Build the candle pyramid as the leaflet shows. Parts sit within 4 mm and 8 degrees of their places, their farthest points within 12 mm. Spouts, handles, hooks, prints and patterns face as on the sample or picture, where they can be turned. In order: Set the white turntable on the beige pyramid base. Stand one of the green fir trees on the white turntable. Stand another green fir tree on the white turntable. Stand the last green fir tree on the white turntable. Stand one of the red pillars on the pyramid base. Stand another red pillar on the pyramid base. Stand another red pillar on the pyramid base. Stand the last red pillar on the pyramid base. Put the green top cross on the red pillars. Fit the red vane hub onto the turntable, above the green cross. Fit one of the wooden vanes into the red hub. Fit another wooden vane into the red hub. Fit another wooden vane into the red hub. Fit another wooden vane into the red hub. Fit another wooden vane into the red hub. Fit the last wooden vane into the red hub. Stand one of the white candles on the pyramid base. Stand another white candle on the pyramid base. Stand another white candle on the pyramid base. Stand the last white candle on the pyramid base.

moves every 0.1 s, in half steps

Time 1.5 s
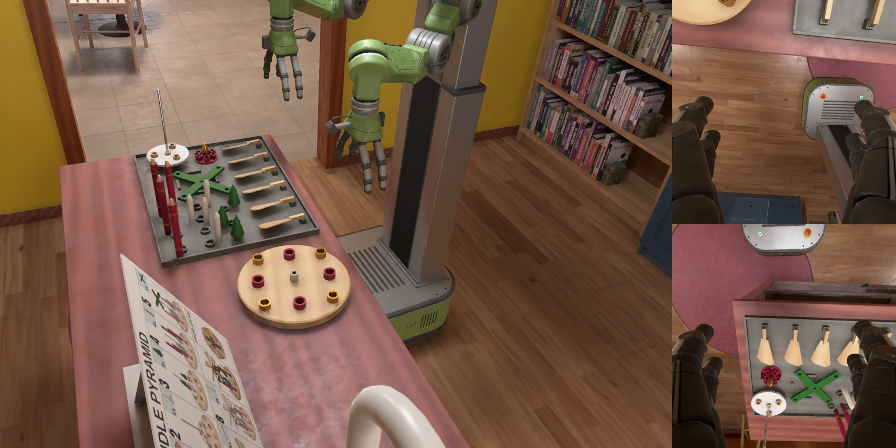C537 R474667621500600500544500410126t518426647i518574647m482574647r482426647e511629683 L525678536500600499456501590126t518574647i518426647m482426647r482574647e560633601

R496502500 L496502500
B501502500
B504509502
B509519505
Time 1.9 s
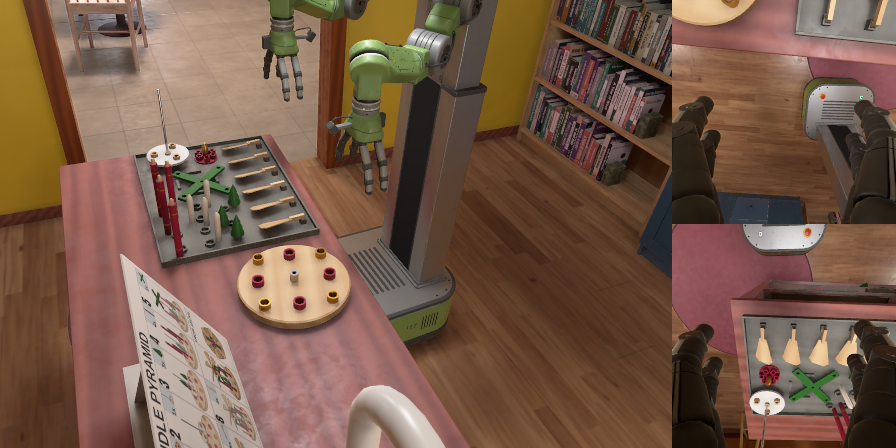C537 R474667619500600499545500410126t518426647i518574647m482574647r482426647e511629682 L525678534500600499455501590126t518574647i518426647m482426647r482574647e560633600

B513529508
B516538511
L499506493 B518546513
B521552515
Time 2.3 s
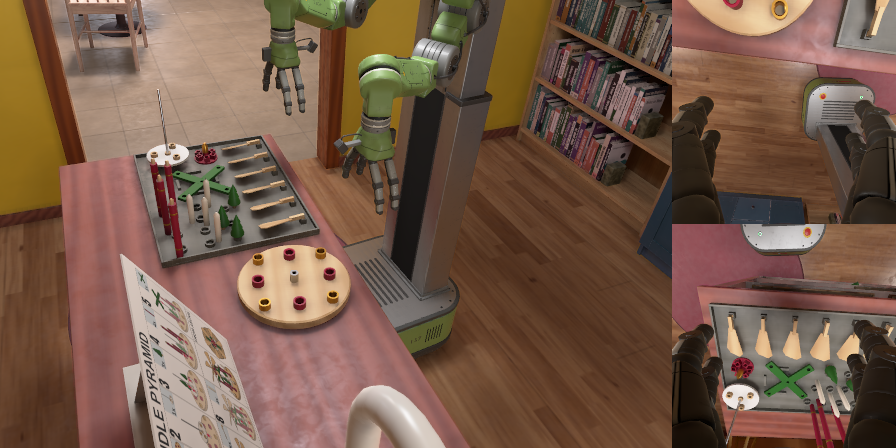C537 R477667598500600500547500412126t518426647i518574647m482574647r482426647e512629664 L530678515500600499453500588126t518574647i518426647m482426647r482574647e563633584

R499504502 B523557516
B524560516
B525560516
B525559516
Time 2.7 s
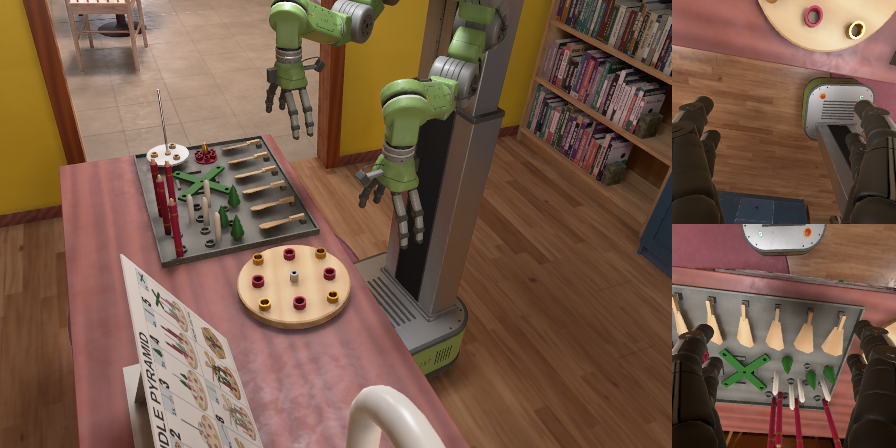C537 R483667567499600500551500414126t518426647i518574647m482574647r482426647e514629636 L540678487500600499449500586126t518574647i518426647m482426647r482574647e569632559

B524557516
B521553515
B519547514
B516540511
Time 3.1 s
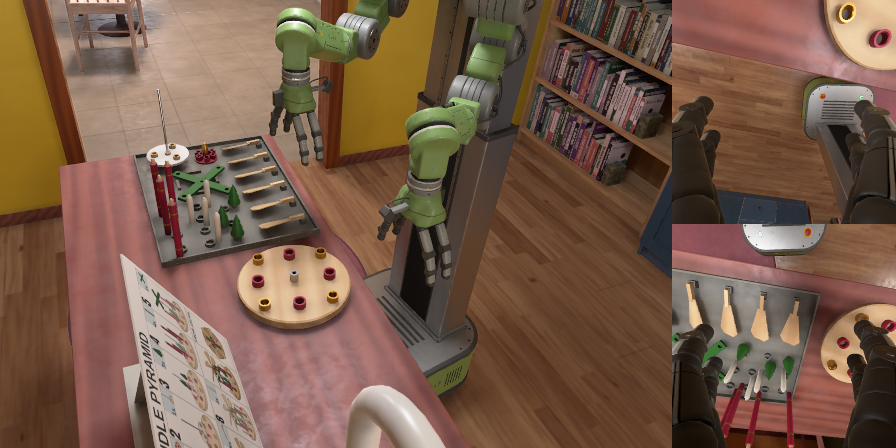C537 R488667541499600500555500417126t518426647i518574647m482574647r482426647e517629611 L549679463500600500445500583126t518574647i518426647m482426647r482574647e575632536

B513532509
B510523506
B506512504
hold
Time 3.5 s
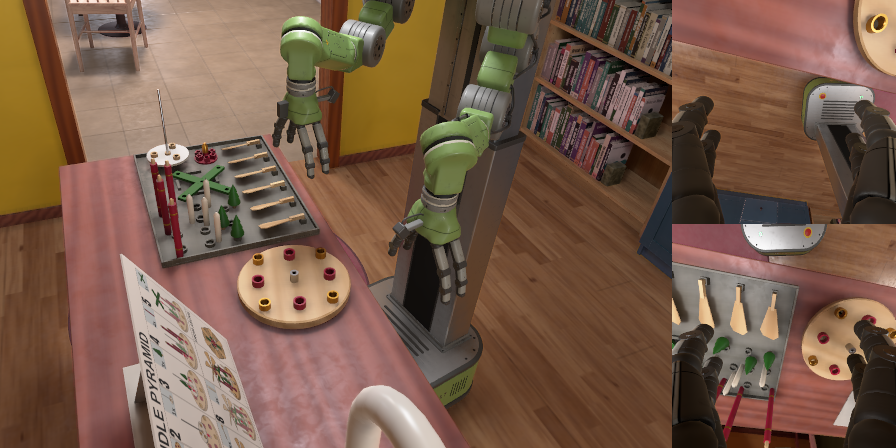C537 R491667531499600500556500417126t518426647i518574647m482574647r482426647e519629599 L553679453500600500444500583126t518574647i518426647m482426647r482574647e579632525

hold
hold
hold
hold
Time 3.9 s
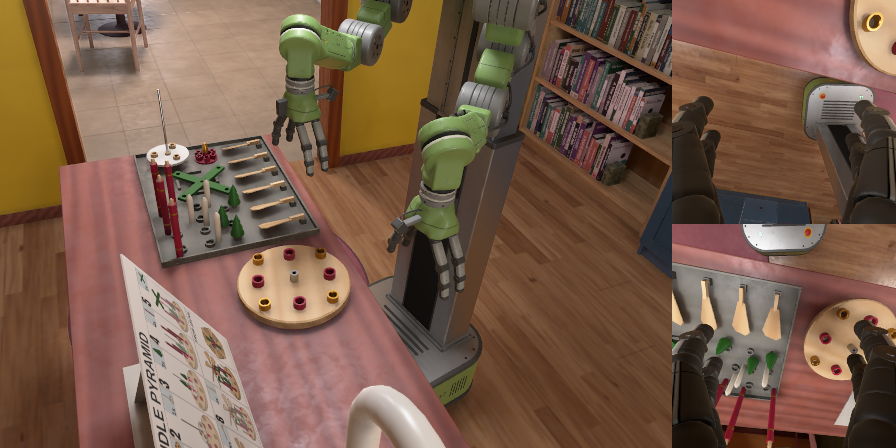C537 R490667532500600499556500417126t518426647i518574647m482574647r482426647e519629599 L552678455500600499444501583126t518574647i518426647m482426647r482574647e579632525

hold
hold
hold
hold
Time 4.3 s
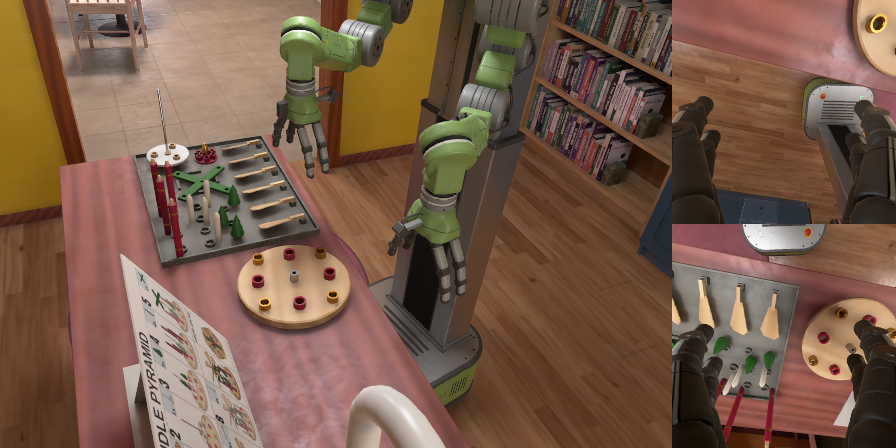C537 R491667531500600500556500417126t518426647i518574647m482574647r482426647e519629598 L552678454500600500444500583126t518574647i518426647m482426647r482574647e579632524

hold
hold
hold
hold
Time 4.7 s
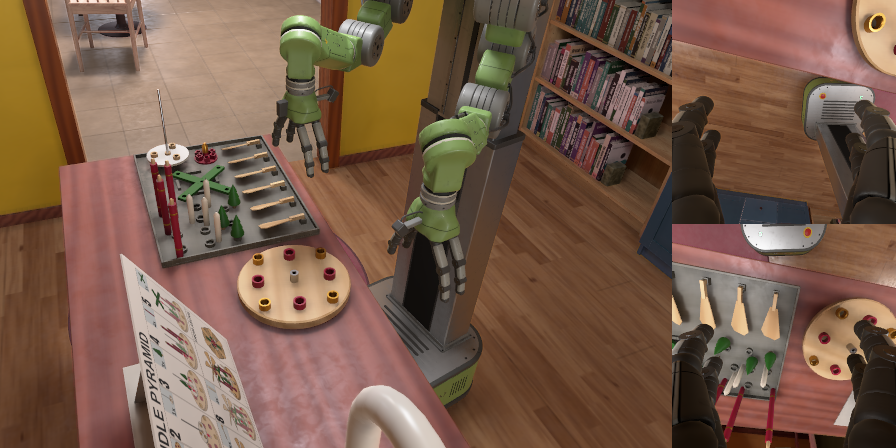C537 R491667532500600500556500417126t518426647i518574647m482574647r482426647e519629598 L552678454500600499444500583126t518574647i518426647m482426647r482574647e579632525

hold
hold
hold
hold
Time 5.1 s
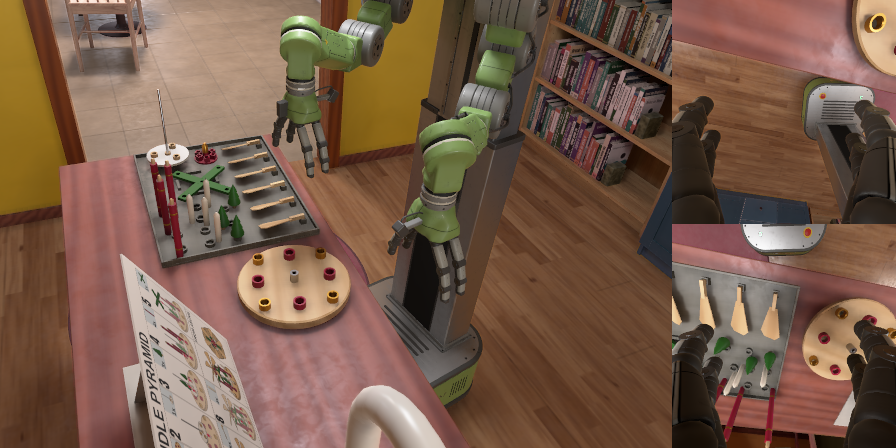C537 R491667531500600500556500417126t518426647i518574647m482574647r482426647e519629599 L552678454500600499444500583126t518574647i518426647m482426647r482574647e579632525

hold
R482506508500500504500t500502500i500498500m500498500r500502500 L498500499
R464510515498500510500t500508500i500492500m500492500r500508500 L500500500500498500500
R438514525496500520500t500512500i500488500m500488500r500512500 L502500494500496500500
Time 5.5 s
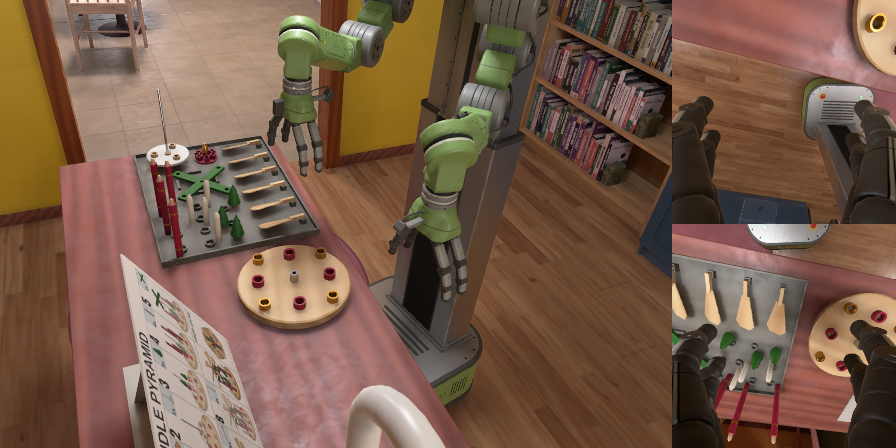C537 R486668534495600499556502417120t518432647i518568647m482568647r482432647e519630600 L553678454500600499443500582126t518574647i518426647m482426647r482574647e579632525

R421516530498500527500t500511500i500489500m500489500r500511500 L506500490500494500500
R409514532498500532500t500508500i500489500m500489500r500511500 L511498483500494500500
R409512532497500533500t500506500i500489500m500489500r500511500 L515496480500492500500
R409508532497500533500t500505500i500489500m500489500r500511500 L517494474499490497500
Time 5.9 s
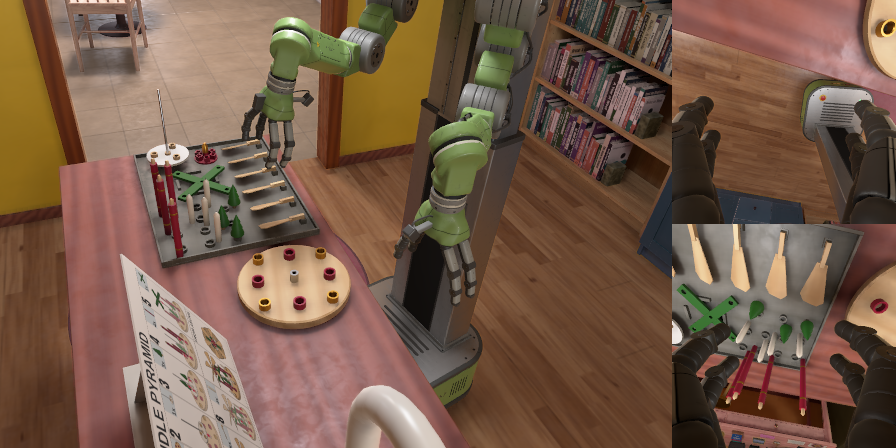C537 R468670541473596497555513417095t518443647i518554647m482554647r482446647e520636604 L556677450499600499439500579126t518574647i518426647m482426647r482574647e578632523

R411506533497500533500t500505500i500489500m500489500r500511500 L519492473499490497500
R411500533497500533500t500507500i500489496m500489496r500511496e513510516 L524486473500490500500e503500476
R413498534495502533500t500508500i500489492m500489492r500511492e513500516 L527482472500488500500e504504474
R415494534495500533500t500509500i500488486m500488486r500512486e514496519 L529476471500488500500e505498472
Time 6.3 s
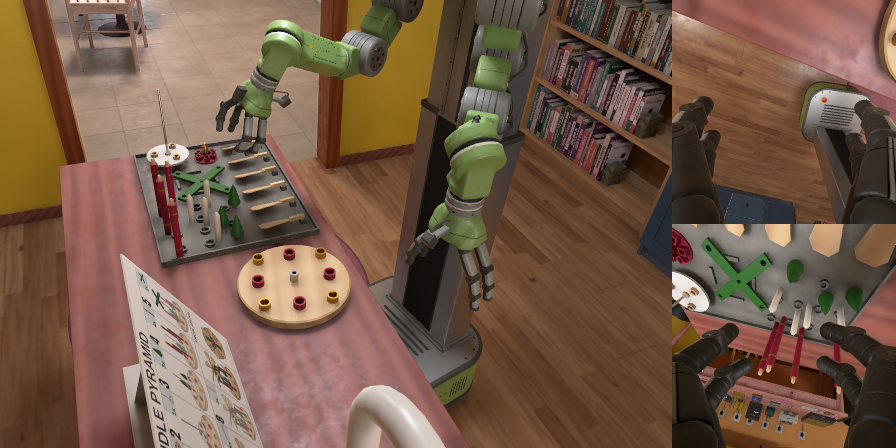C537 R450668548452588496550523417071t518452647i518539641m482539641r482461641e521639608 L562674444500600499432500574126t518574647i518426647m482426647r482574647e578631518

R417492535497500533500t500509495i500489487m500489487r500511487 L528474473500488500500
R419488534497500533500t500509492i500490492m500490492r500510492 L528470475500490500500
R421486535497500533500t500509489i500490497m500490497r500510497 L527470476499490497500
R424482534497500533500t500511488i500497499m500497499r500503499e515506517 L524468477499490497500e509490471
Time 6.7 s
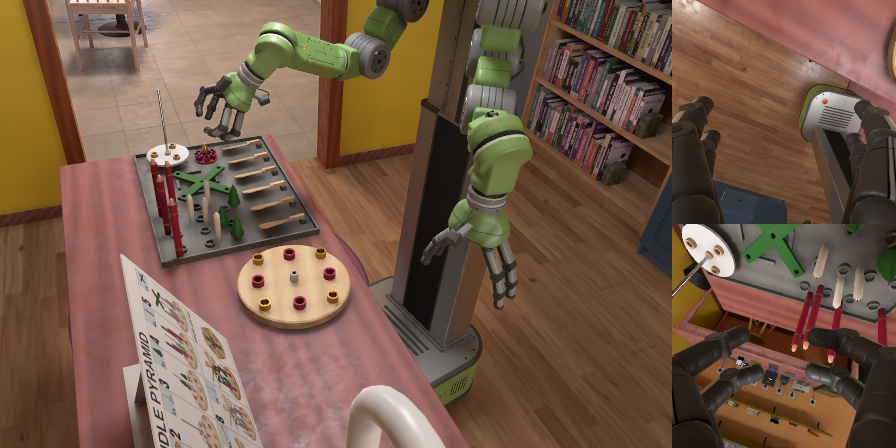C537 R436665555436577494545531416049t518463639i518527631m482527631r482473631e524642611 L568668439499600499428500569126t518574647i518426647m482426647r482574647e578627513

R426480534497500533500t500510491i500496499m500496499r500504499 L523472481501490498500e509492473
R429476536495500535500t500508495 L519474484500492500500
R431474537495500535500t500506499 L513478488500494500500
R434472536497500533500t500499502 L509486493
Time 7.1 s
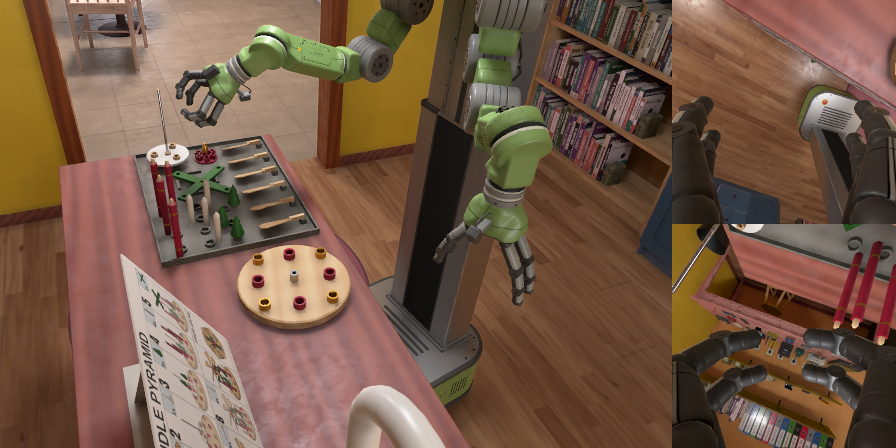C537 R420658563418557492536540415033t518474631i518524630m482524630r482476630e526645614 L573662436500600499424500565126t518574647i518426647m482426647r482574647e579625509

R441472534498500532500t500503500i500499500m500499500r500501500 L502492496
R461484523498500521500 L498498499
hold
R493504501
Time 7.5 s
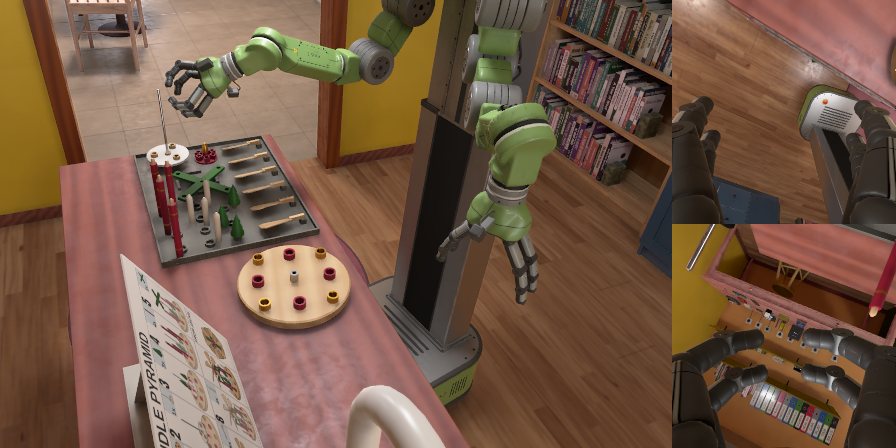C537 R414654567412547492531543415031t518477631i518523630m482523630r482477630e527647615 L573661435500600499424500565126t518574647i518426647m482426647r482574647e579624509

R496504500 L496500500500498500500
hold
L496502500
hold
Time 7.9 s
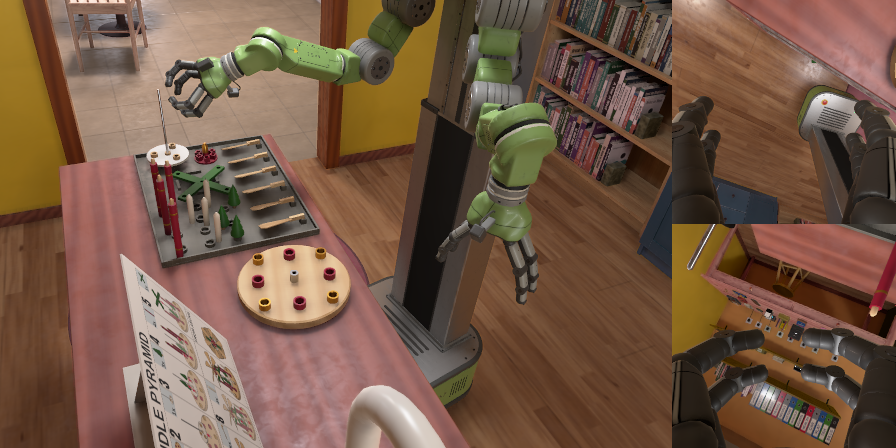C537 R414654567412547492531543415030t518477631i518523630m482523630r482477630e527647615 L573661435500600499423500564126t518574647i518426647m482426647r482574647e579623509

hold
R494506500
R491510501 L493502501
R491510501
Re507510505 L494502500
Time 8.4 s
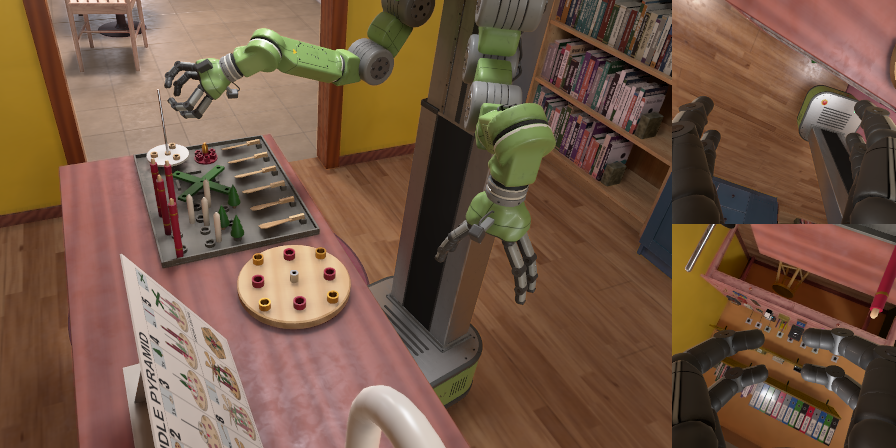C537 R414655567412547492531543415030t518477631i518523630m482523630r482477630e527647614 L573661435500600499423500564126t518574647i518426647m482426647r482574647e579624509

hold
L496502500
hold
R493504501
R487500505503500503500
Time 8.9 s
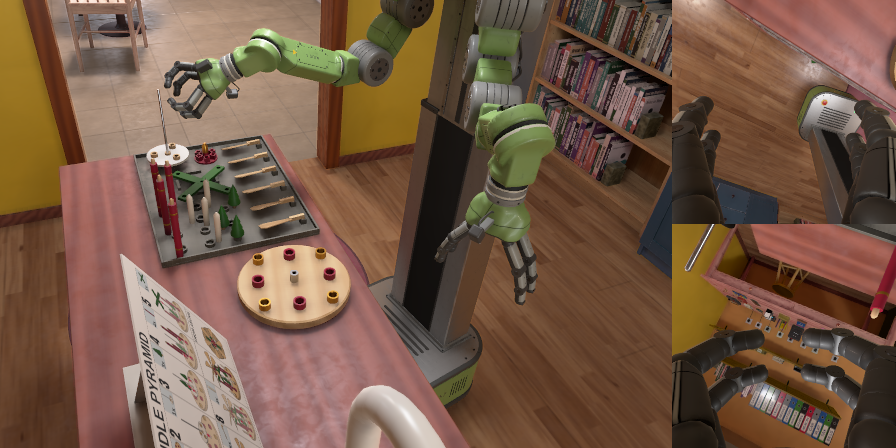C537 R413655567412547492531543415030t518477631i518523630m482523630r482477630e526648614 L573661435500600499423500564126t518574647i518426647m482426647r482574647e579624509

R478494513507500509500
R465486522513500516500
R455480531520498521500
R446472538526498526500
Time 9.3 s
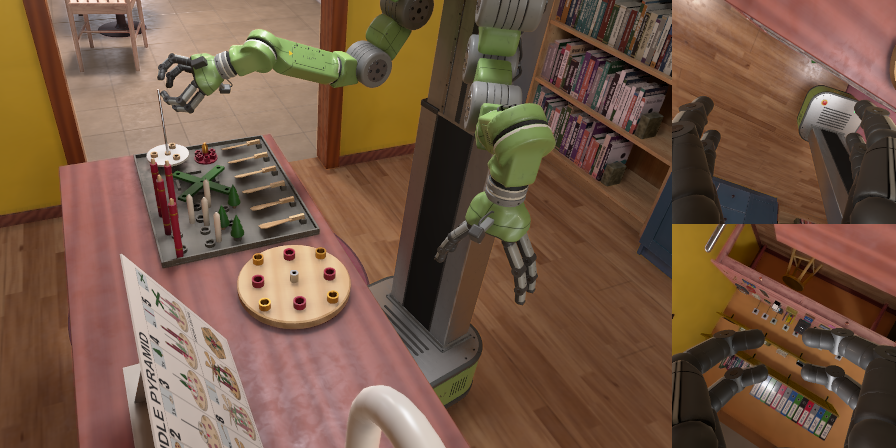C537 R408651572408538495526553419030t518477631i518523630m482523630r482477630e525648614 L573661435500600499423500564126t518574647i518426647m482426647r482574647e579624509

R440464547532498532500
R438456552539496537500
R440452558544496540500
R441448560550496542500
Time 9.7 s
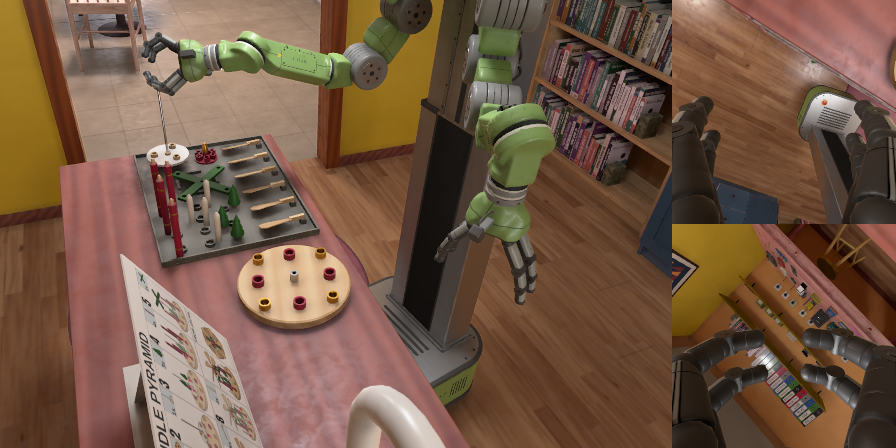C537 R397642581402519500514574435030t518477631i518523630m482523630r482477630e523650613 L573661435500600499423500564126t518574647i518426647m482426647r482574647e579624509

R445448562558498543500
R452450560564498543500
R460456555570498541500
R466464551572496540500
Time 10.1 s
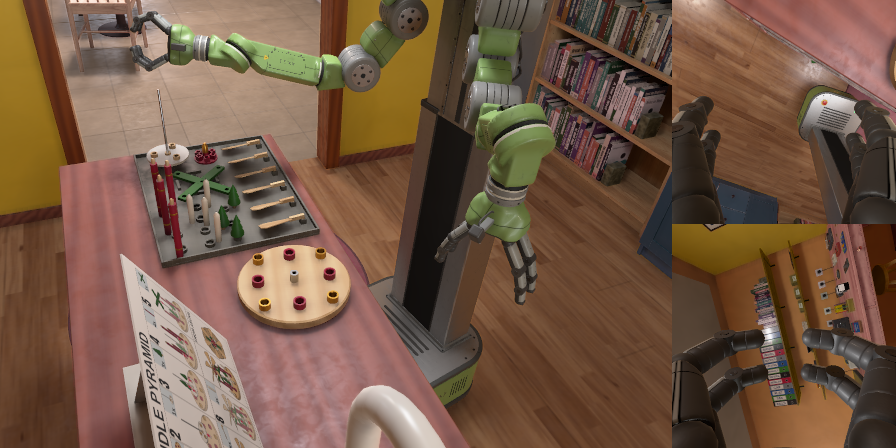C537 R387629595401486498487597479030t518477631i518523630m482523630r482477630e519651613 L573661435500600499423500564126t518574647i518426647m482426647r482574647e579624509

R473474545577496538500
R482488540579496534500e503518508 Le509500495
R488502536580496532500
R493520534579494530500
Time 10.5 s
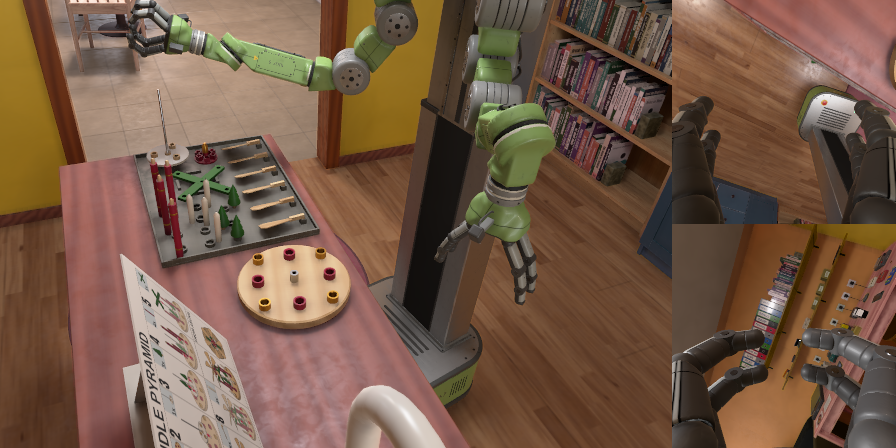C537 R384624603407469482464588533030t518477631i518523630m482523630r482477630e515655614 L573661435500600499423500564126t518574647i518426647m482426647r482574647e579623509

R498534532578494525500
R505548530574492519500
R509560530571490516500
R513568531568490513500
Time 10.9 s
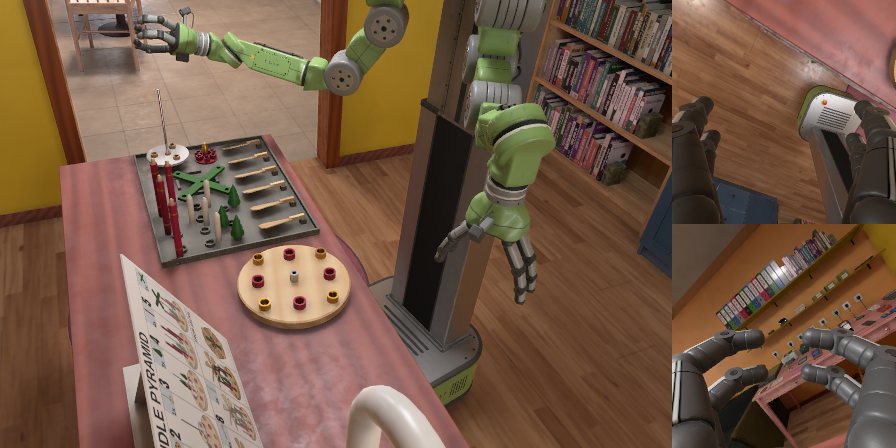C537 R385631608412470463452558566030t518477631i518523630m482523630r482477630e512656618 L573661435500600499423500564126t518574647i518426647m482426647r482574647e579623509

R515570532563490510500
R517570533555488507500
R518570531548488504500
R518564529542488504500
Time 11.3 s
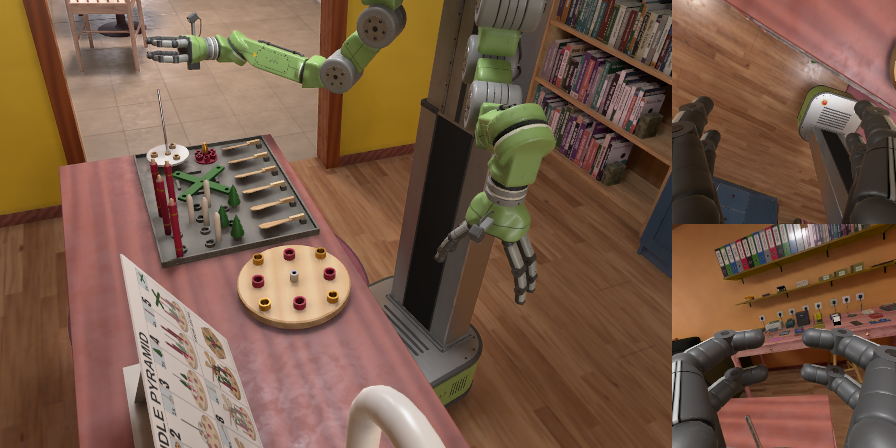C537 R391646615418487445443518580030t518477631i518523630m482523630r482477630e510657621 L573661435500600499423500564126t518574647i518426647m482426647r482574647e579623509

R517556526534490501500
R514546523528492501500
R510534517520494499500
R504524510511496500500
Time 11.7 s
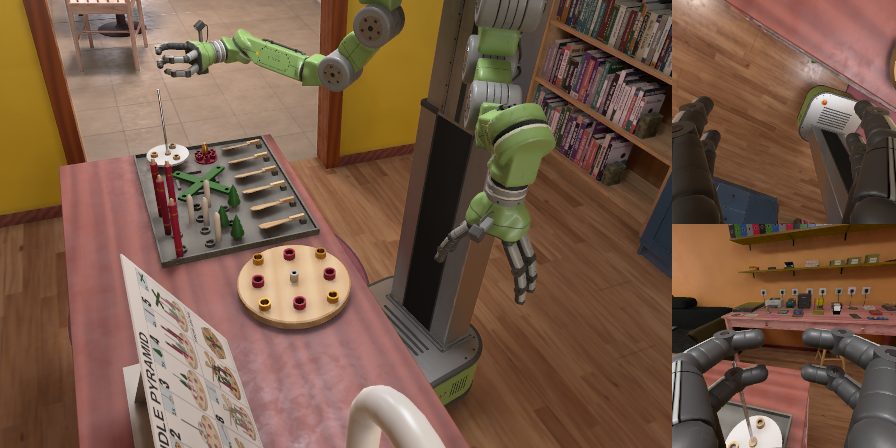C537 R395655619421498438438501579030t518477631i518523630m482523630r482477630e509657623 L573661435500600499423500564126t518574647i518426647m482426647r482574647e579623509

R498514506504498500500
R497508503
hold
hold
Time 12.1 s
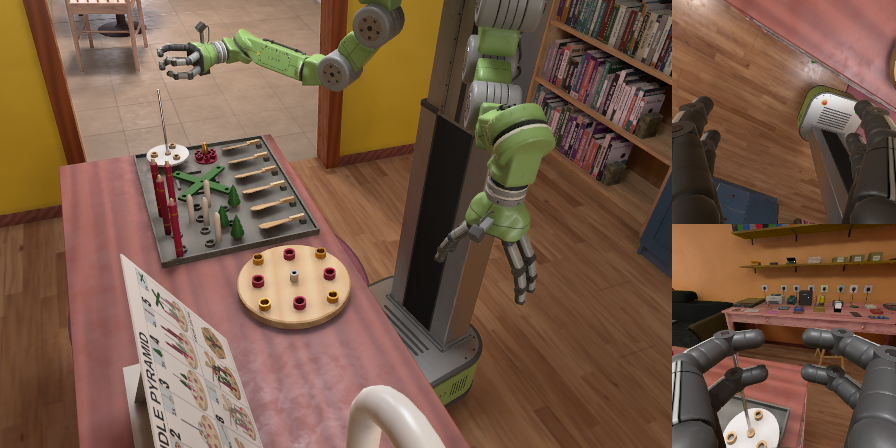C537 R396657620422500438438500578030t518477631i518523630m482523630r482477630e509657624 L573661435500600499423500564126t518574647i518426647m482426647r482574647e579623509

R500524494
R509544484
R519568473
R524580467
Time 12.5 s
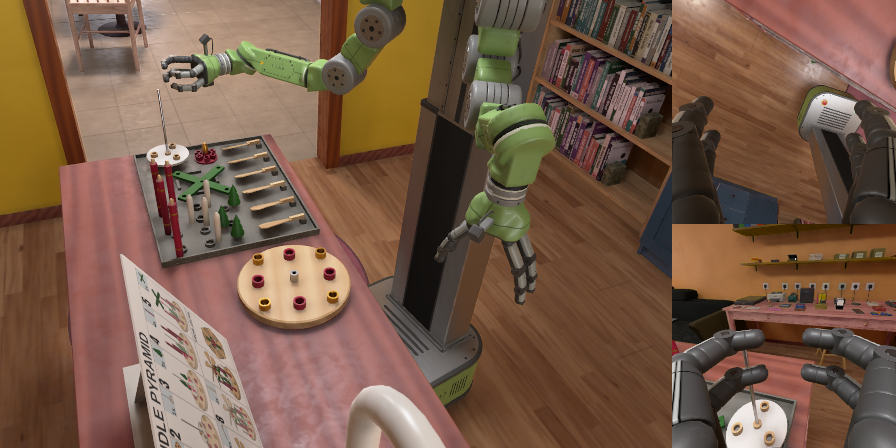C537 R398664617422500438438500578030t518477631i518523630m482523630r482477630e512658622 L573661435500600499423500564126t518574647i518426647m482426647r482574647e579623509

R526588463
R525588465
R523578470
R519564475
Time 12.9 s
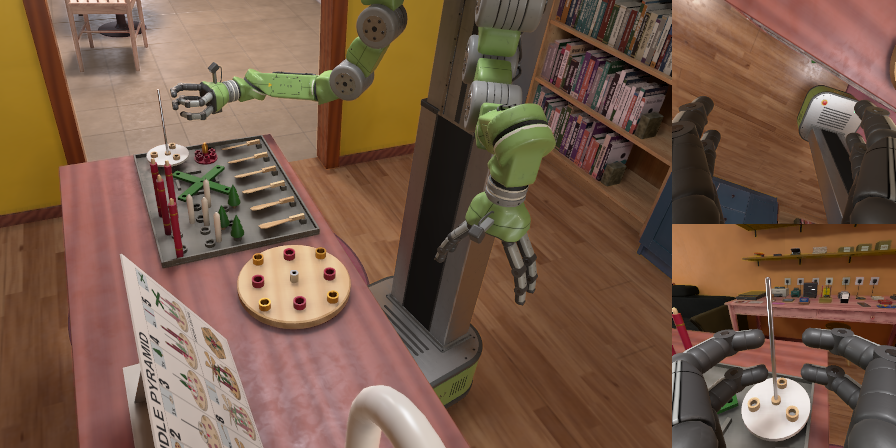C537 R404682608422499438438500578030t518477631i518523630m482523630r482477630e516660619 L573661435500600499423500564126t518574647i518426647m482426647r482574647e579623509

R511548483
R506534490
hold
R498510499
